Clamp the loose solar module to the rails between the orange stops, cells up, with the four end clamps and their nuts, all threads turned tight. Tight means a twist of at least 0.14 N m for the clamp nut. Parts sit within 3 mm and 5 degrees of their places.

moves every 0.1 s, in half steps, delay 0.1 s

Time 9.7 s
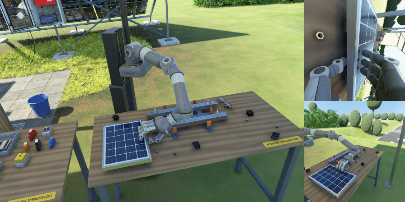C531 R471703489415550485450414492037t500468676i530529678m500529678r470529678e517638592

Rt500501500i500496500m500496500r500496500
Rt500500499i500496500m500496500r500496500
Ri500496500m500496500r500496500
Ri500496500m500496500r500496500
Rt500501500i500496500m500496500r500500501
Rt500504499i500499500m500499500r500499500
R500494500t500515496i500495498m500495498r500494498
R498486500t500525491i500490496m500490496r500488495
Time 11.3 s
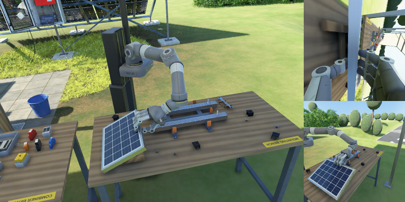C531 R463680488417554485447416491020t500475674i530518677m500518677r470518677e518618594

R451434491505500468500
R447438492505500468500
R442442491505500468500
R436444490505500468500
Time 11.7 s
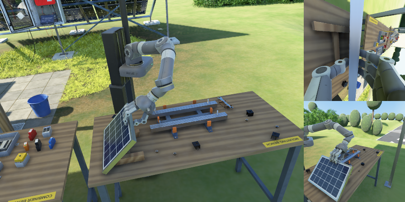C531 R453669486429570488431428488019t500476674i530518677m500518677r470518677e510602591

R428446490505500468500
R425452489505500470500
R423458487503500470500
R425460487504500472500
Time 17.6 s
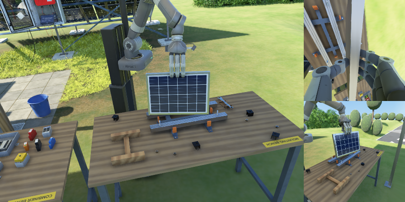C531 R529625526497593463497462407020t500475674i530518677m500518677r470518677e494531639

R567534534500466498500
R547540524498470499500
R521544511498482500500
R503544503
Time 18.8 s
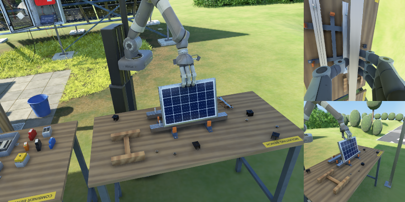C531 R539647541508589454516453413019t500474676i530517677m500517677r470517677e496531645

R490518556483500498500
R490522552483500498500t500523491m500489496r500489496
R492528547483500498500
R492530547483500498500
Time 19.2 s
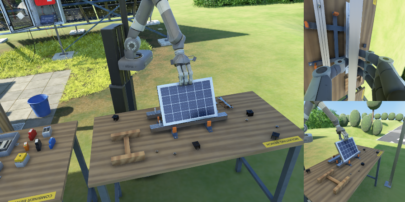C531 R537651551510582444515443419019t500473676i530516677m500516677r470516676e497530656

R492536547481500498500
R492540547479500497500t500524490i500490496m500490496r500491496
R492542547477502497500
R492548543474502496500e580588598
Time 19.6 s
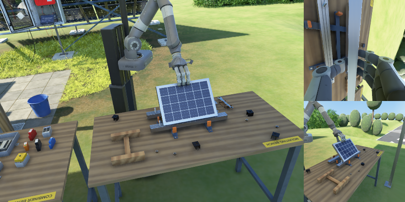C531 R535658561512572432513431429019t500473676i530515676m500515676r470515676e509537674

R492552537472500496500
R494556526472500496500t500525490i500492497m500492497r500492498e574616579
R494562520474500496500e566624565
R493570514477500497500e557628550
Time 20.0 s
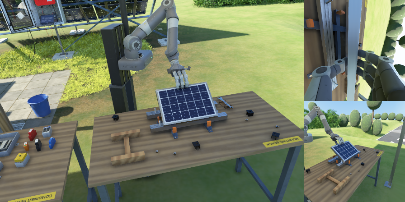C531 R534669569514555418510417445019t500473676i530515676m500515676r470515676e526560695

R497576513479500499500e545626535
R497576513485500497500e534608523
R494570512492500500500e523586511
R496556507498500500500t500527489m500493498r500493498e515556501
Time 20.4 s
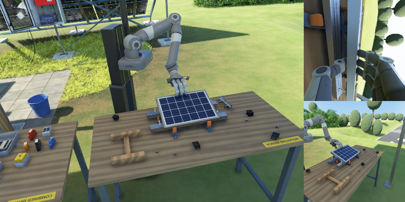C531 R533686571516542410508409459019t500472677i530515675m500515675r470515676e537589705

R497538503e509530494
R498522500e505510495
R498510499
R500502498i500494499m500494499r500494499
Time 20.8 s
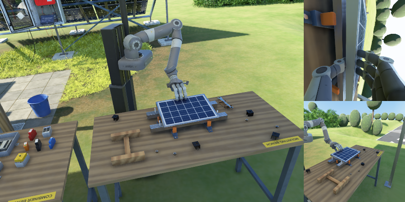C531 R533693572516540410508408461020t500471677i530514675m500514675r470514675e539601707

hold
hold
R498508500504502501500
R497518503t500529487
R497522503
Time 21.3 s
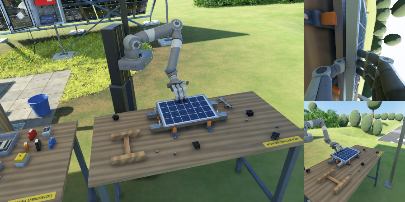C531 R533694572515540410507408461020t500471677i530515675m500515675r470515676e539602707

R498522500t500528488m500494499
R500518500
R501516498t500522491i500495499m500495499r500495498
R501516498t500508498i500498500m500498500r500498500
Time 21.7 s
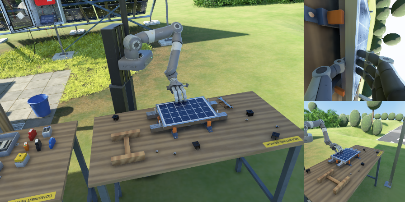C531 R532698572515539409507408462021t500471677i530515675m500515675r470515676e539608708

R501514498t500499500i500501500m500501500r500501500
R500508498t500499500i500502500m500502500r500502501
Rt500498499i500503500m500503500r500503500
Rt500497499i500503500m500503500r500503500
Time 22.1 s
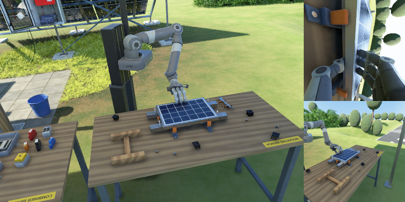C531 R533700572515540409507408461025t500469678i530517675m500517676r470517676e540609708

Rt500490498i500515501m500515501r500516501
Rt500494499i500518502m500518502r500519502
R501502498t500497499i500518502m500517502r500517501
Ri500507502m500507502r500506501
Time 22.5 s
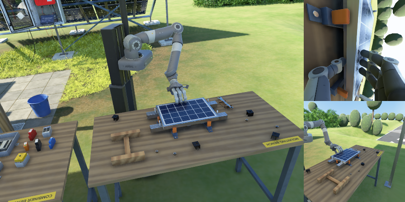C531 R533701572515541410508409459047t500462676i530532677m500532677r470533677e541607706

R500498502i500500501m500500501
R499498504t500501500r500498500
R498498509r500498500
R497498515
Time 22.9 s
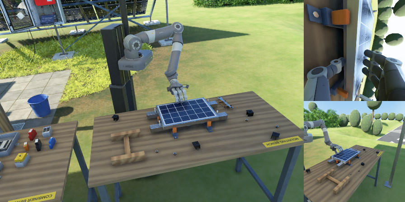C531 R533701572515542410508409459049t500463676i530536678m500535678r470536678e540607706

R495498530
R493496541502500500500
R491484541506500501500
R494472534511500502500
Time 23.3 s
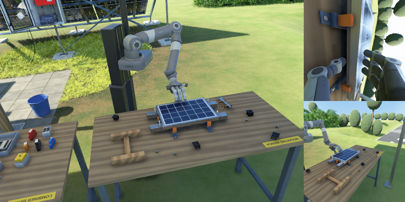C531 R531700580515543411508410458048t500463676i530535678m500535678r470535678e536603713

R498458519515500503500e487406487
R501446504519500504500e487380460
R499444496522500505500e481364437
R496450484524500505500e476362413
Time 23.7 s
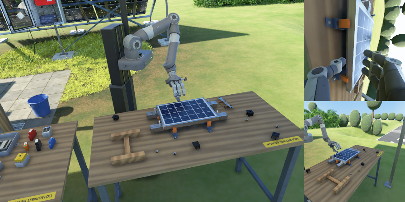C531 R531692583515552416509415449048t500463676i530535678m500535678r470535678e534585709

R496454476524500505500e467370401
R498458472524500505500
R496462466528500504500
R494468458530500503500
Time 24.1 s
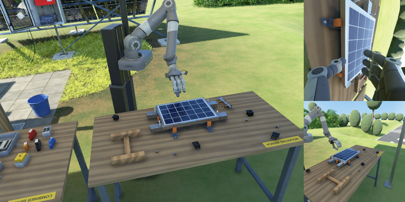C531 R530682579512567426512425434048t500463676i530535678m500535678r470535678e526557690

R492470448530502503500
R494472450530500505500
R494474456528500506500
R494474456526500504500
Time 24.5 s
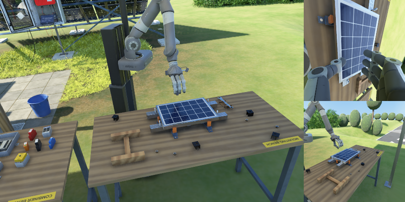C531 R529675569509583445515445418048t500463676i530535678m500535678r470534678e508536659

R494476458523500503500
R495480462521500503500e455484441
R498484472517500502500e471492455
R501490485511500502500
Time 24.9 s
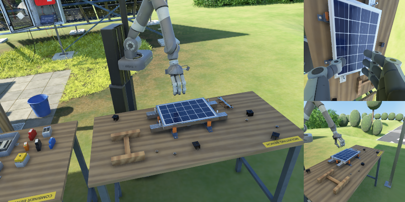C531 R527671561507591458516458411048t500463676i530535678m500534678r470534678e499532648

hold
hold
hold
hold
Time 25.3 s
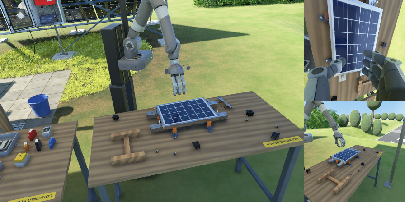C531 R527670559506593463517462409048t500463676i530535678m500534678r470534678e497531645

hold
R500500498
R500502498
hold
hold
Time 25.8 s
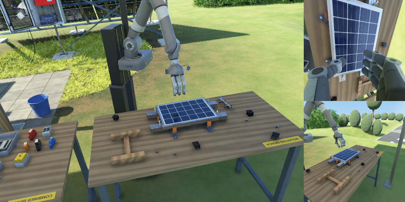C531 R527670559506593463516462409048t500463676i530535678m500534678r470534678e497531644

hold
B502500498
B510500493
B520500486
B531499478
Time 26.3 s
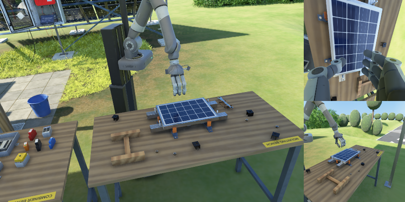C531 R527670558506593463516462409048t500463676i530535678m500534678r470534678e499531643

R501502498 B540499471
B548499467
B555498462
B560497456
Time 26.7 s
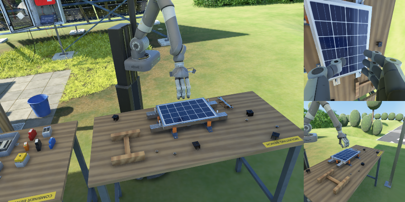C531 R535670542502593462507462408048t500463676i530535678m500534678r470534678e516531628

B564497455
B566497455
B567497454
R500500498 B565497455
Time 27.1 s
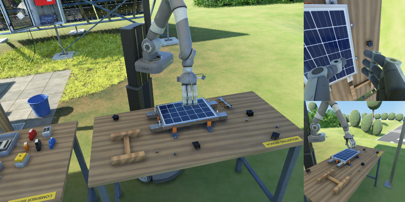C531 R541670522497593462495462408048t500463676i530535678m500534678r470534678e531531611

B562497457
B557498461
B551498466
B542498470
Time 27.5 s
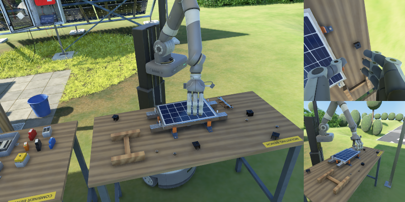C531 R546670496492593463482462409048t500463676i530535678m500534678r470534678e550531584

B534499476
B524499485
R501498504 B514499491
R501498504
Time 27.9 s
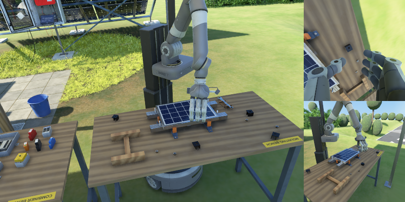C531 R546670484489593464476462410048t500463676i530535678m500535678r470534678e556531574

hold
hold
hold
hold
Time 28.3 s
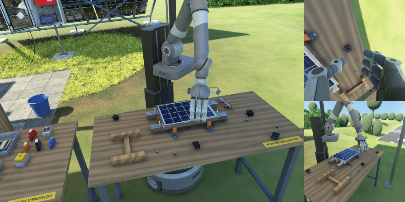C531 R547670484489593464476462411048t500463676i530535678m500534678r470534678e556531574

hold
hold
Rt500494502i500509502m500506501r500510503
Rt500478505i500532504m500522504r500529504
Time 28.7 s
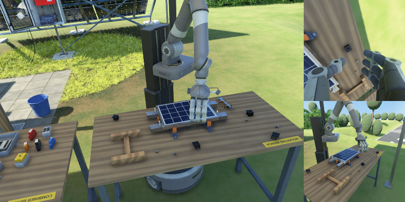C531 R546670484489593464476462411048t500463676i530535678m500534678r470534678e556531574

Rt500461504i500559497m500541503r500568493
Rt500451499i500568486m500546499r500571484
Ri500554481m500536496r500555480
Rt500478496i500531484m500520496r500525486
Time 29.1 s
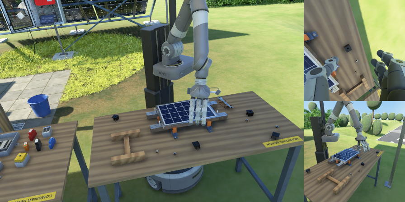C531 R546670484489593464476462411115t500432681i530587679m500570682r470592677e556531574

Rt500488496i500516489r500514490
Ri500511491m500503499r500509493
R502500501t500499498m500499499r500508494
R515502501502494501500t500509499m500490499
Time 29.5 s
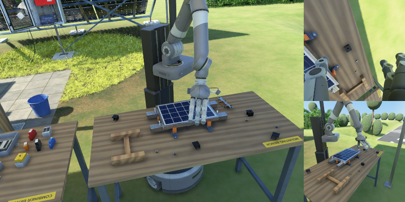C531 R546670484489593464476462411152t500409677i530619661m500590679r470620660e556531574

R529506501503488503500t500511500m500489500
R551510500506476509500t500511500i500501499m500489500
R574516501511462512500t500509500m500488500
R595520500514444517500t500508500m500489500
